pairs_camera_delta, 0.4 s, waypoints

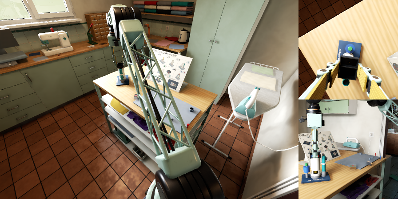R -267 -328 1121, 0 77 64, 98 -11 13, 54. Camera 642, 0 -77 -64

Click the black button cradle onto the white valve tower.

rotation rx=+0.1 ry=+0.0 rz=+0.0 grip=+15
